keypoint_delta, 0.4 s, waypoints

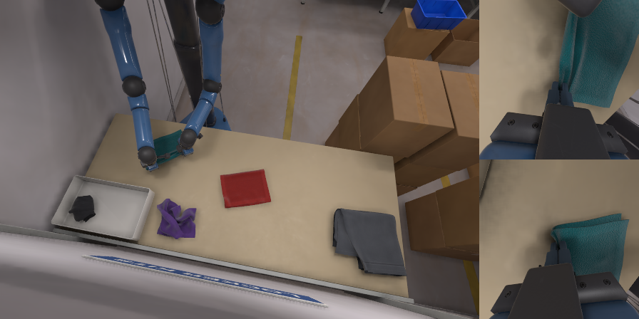R -477 1162 492, -23 96 16, -45 -25 86, 6. L -315 1163 577, -33 94 10, -45 -25 86, 6. Base. Camera 1186, 0 91 42, 100 0 0

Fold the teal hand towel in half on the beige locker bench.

R502500496522507457494501510 L501501496496501511524507458 B500500500
